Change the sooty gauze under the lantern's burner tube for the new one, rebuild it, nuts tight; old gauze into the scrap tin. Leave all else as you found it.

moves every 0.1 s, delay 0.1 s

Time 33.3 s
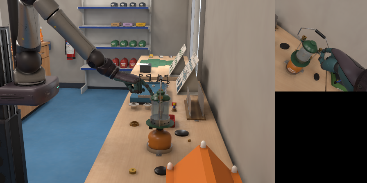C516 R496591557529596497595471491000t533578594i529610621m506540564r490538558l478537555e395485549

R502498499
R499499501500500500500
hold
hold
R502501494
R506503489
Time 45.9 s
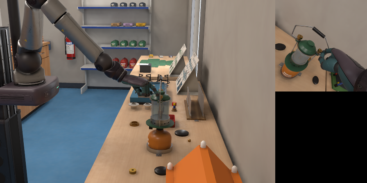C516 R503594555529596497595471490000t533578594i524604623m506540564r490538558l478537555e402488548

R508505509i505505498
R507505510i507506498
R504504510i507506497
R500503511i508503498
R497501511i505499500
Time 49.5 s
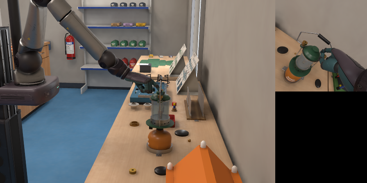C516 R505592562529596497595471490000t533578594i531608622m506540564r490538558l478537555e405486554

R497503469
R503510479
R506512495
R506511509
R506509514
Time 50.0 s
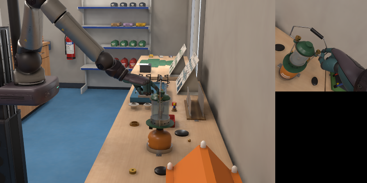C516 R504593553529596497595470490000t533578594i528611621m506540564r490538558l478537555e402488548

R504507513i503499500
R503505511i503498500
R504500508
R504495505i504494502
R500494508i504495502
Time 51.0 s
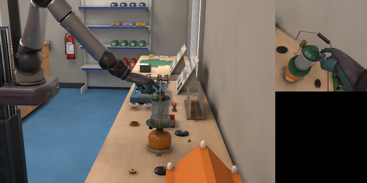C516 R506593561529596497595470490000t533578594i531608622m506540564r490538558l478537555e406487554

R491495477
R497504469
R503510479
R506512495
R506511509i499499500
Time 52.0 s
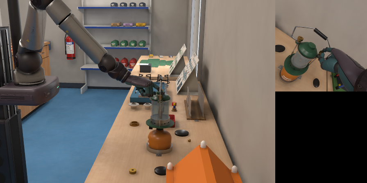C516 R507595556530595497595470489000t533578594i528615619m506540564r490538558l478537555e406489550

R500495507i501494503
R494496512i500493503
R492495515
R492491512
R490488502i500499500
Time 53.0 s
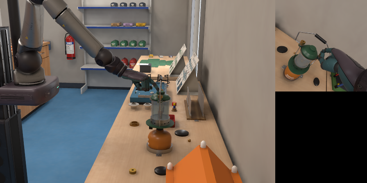C516 R503590560529596497595470490000t533578594i529609622m506540564r490538558l478537555e401484555

R501504485
R503508474
R505512478
R507512495
R506511509i500499500e513508497
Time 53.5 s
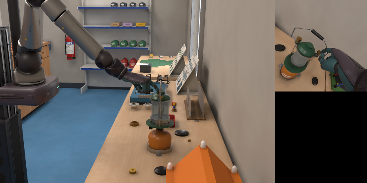C516 R504592554529596497595471490000t533578594i529611621m506540564r490538558l478537555e401487549

R506510514e513505502
R503507512i502497501
R502505510
R503499506i503494502
R504495504
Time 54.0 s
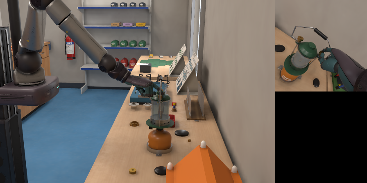C516 R507595557530595497595470489000t533578594i527616619m506540564r490538558l478537555e406490549

R500495507i502493503
R495496511i501495502
R492495514i500495502
R492491512i499496502
R489488504i499500500
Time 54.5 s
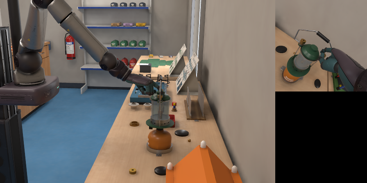C516 R507594560529596497595471490000t533578594i531608622m506540564r490538558l478537555e406488553

R485488493i499503499
R478493485i499503499
R474499484
R476501496
R481501513
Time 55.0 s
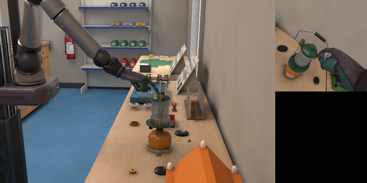C516 R500591558529596497595470490000t533578594i529609622m506540564r490538558l478537555e399485552

R487499533
R492499545
R500498551
R507499551e520495532
R513500543
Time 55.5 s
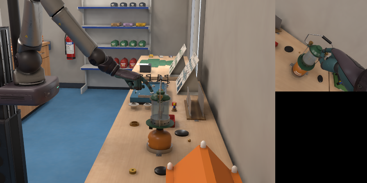C516 R495591570529596497595470490000t533578594i529610622m506540564r490538558l478537555e399481560

R514501532
R510501518
hold
hold
hold
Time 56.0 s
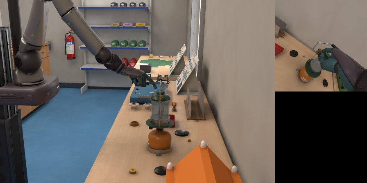C516 R500591583529596497595471490000t533578594i529610622m506540564r490538558l478537555e406481568

R503500493
R507502487
R515504485
R520505489
R519507500
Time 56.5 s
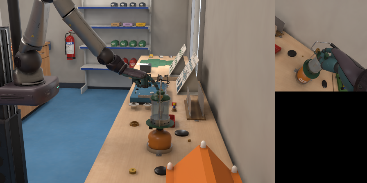C516 R503592580529596497595471490000t533578594i529610622m506540564r490538558l478537555e407482566

R513510508
R508510513
R505508513
R504507513500500500500
R502506513
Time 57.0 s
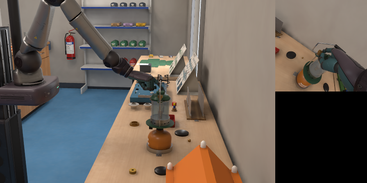C516 R509596582530595497595470489000t533578594i526612621m506540564r490538558l478537555e414486566

R498505512
R494502510i503494502
R491499506i504493503
R489497503i504493503
R487496500i502489504
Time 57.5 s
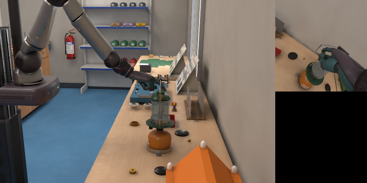C516 R509596585530595497595470489000t533578594i530617618m506540564r490538558l478537555e416486568

R487496498i500488505
R486496496i498487505
R486497494i497490504
R488497490i496492503
R491498487
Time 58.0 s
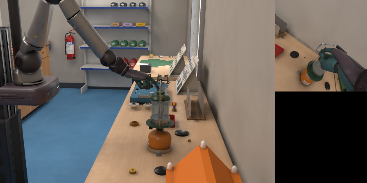C516 R504595586529596497595471491000t533578594i534605623m506540564r490538558l478537555e412484568

R497498486i495498501
R503498488i497505499
R508498494i498507498
R511499499
R511501505i500506498
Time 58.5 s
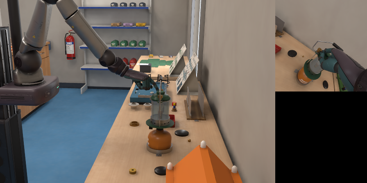C516 R505594581529596497595471490000t533578594i528604624m506540564r490538558l478537555e410484566

R510503508i502507497
R508505509i503507497
R507506510i504505498e511507499
R506506510i504505498
R503504511
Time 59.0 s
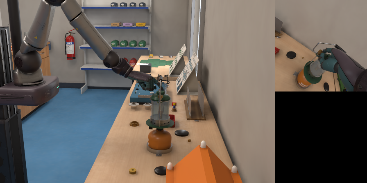C516 R509596582530595497595470488000t533578594i525613620m506540564r490538558l478537555e414486567

R498502511i505499500
R494500509i505498501
R491499505i505497501
R490497502i504495502
R489495499i502493503
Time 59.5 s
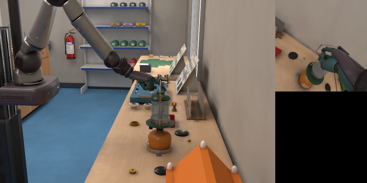C516 R509596586529596497595470489000t533578594i531619617m506540564r490538558l478537555e416486567

R488495498i500492504
R486496497i499491504
R486497496i496491504
R487497491i494491504
R490498488i493491504
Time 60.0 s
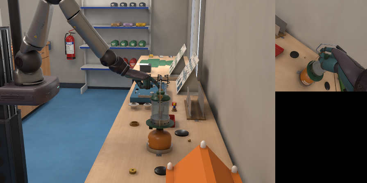C516 R504595586529596497595471491000t533578594i536612620m506540564r490538558l478537555e412484568

R496498485i492491504
R503499484i491492503
R509500490i494499501
R511499499i499505498
R510501506i501507498
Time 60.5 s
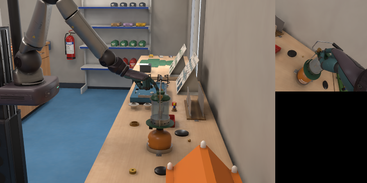C516 R504594581529596497595470490000t533578594i527603624m506540564r490538558l478537555e410484565

R509503507
R509505509i503505498
R508506509i504504498
Ri504505498
Ri505504499
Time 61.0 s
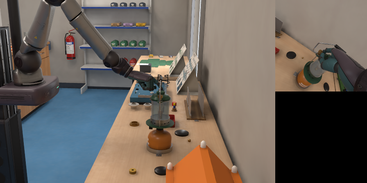C516 R509596582530595497595470488000t533578594i525610621m506540564r490538558l478537555e414486567

Ri505501500
Ri505498501
Ri506497501
Ri506496502
Ri505495502
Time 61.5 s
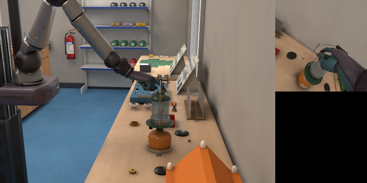C516 R510596583530595497595470488000t533578594i529617619m506540564r490538558l478537555e415486567

R498501504i504494502
R499502507i503492503
R497502508i502492503
R495501508i501491503
R492500505i499490504
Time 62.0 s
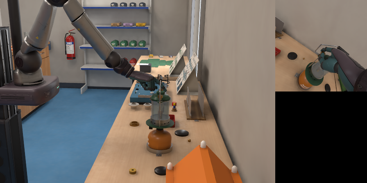C516 R510596585530595497595470489000t533578594i533615619m506540564r490538558l478537555e416486568

R490498501
R489496498i499491503
R488496497i498490504
R487496496i494491503
R486496495
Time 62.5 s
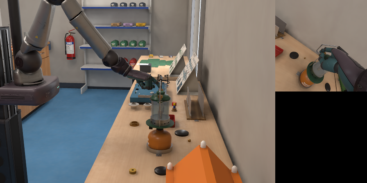C516 R507595586529596497595471490000t533578594i535607622m506540564r490538558l478537555e414485568

R487496492i493497501
R490497488i494498501
R495498486i496499501
R501498487i500506499
R506498492i501508498
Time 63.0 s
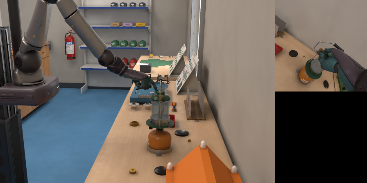C516 R503594582529596497595471490000t533578594i527602624m506540564r490538558l478537555e410483567

R510499498i501506498
R511500503i501502499
R511502507
R509504508i503504498
R508506508i504505498
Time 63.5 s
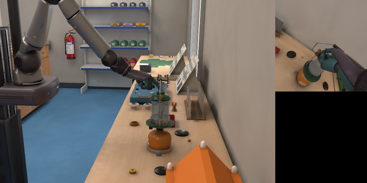C516 R507594581529596497595470489000t533578594i525605623m506540564r490538558l478537555e412484567

R507506509i504506498e510506499
R505504509i505505498e508505499
R501503510
R497502509i505498500
R495501508i505498501
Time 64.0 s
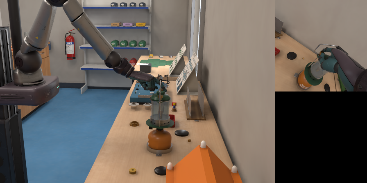C516 R510596584530595497595470489000t533578594i528616619m506540564r490538558l478537555e416486567

R493499507i504494503
R494494508i502493503
R496489511
R495485507i500494503
R490483499i498496502
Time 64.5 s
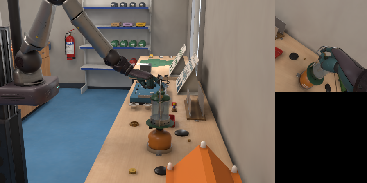C516 R509594587529596497595471489000t533578594i532611621m506540564r490538558l478537555e415485569

R482488490i497499500
R475495483
R476500485
Ri499501500
R493500496
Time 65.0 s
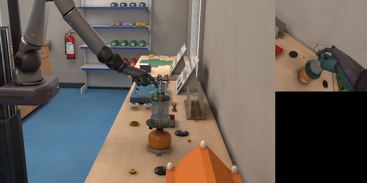C516 R501591583529596497595471490000t533578594i529609621m506540564r490538558l478537555e407481569

R498500499
hold
hold
R503505499
R507510497
R510510494
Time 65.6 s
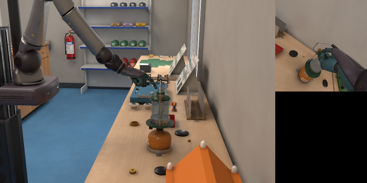C516 R501592583529596497595471490000t533578594i529610621m506540564r490538558l478537555e406481568

R510506493
R510501496
R512499501i501503499
R512501505i501505498
R510503508
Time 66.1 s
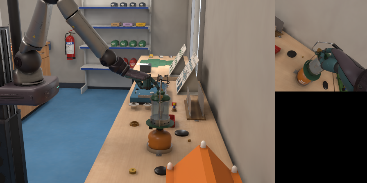C516 R506594581529596497595471489000t533578594i527606623m506540564r490538558l478537555e411484566

R508505509i503506498
R507505509i504506498
R505504509
R503504509i505500500
R499503509i505498501
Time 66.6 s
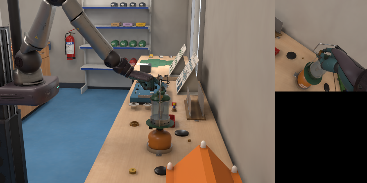C516 R510596583530595497595470488000t533578594i526616619m506540564r490538558l478537555e415486567

R496502508i505496502
R494500507i504494502
R493498506i503492503
R495492509i501492503
R496487511
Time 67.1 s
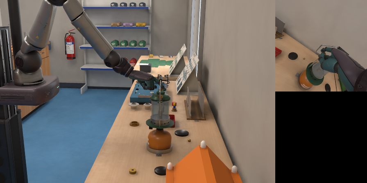C516 R509596586530595497595470489000t533578594i533615619m506540564r490538558l478537555e415486569

R493484505i499493503
R489485494i497497501
R491493478i497500500
R497502469e495505476
R503510478i499502500
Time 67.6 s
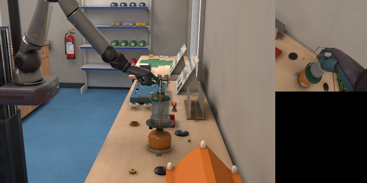C516 R506591584529596497595471490000t533578594i529608622m506540564r490538558l478537555e410482571

R506512495
R506511508
R505508513
R503505513i502500500
R501503513
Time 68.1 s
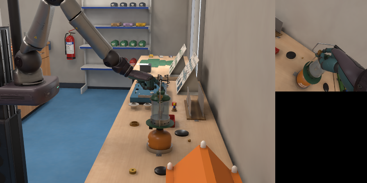C516 R509595582530595497595470489000t533578594i526613621m506540564r490538558l478537555e414485566

R500499515
R499496516
R497492515i504494502
R494489511i503493502
R490487501i500496501
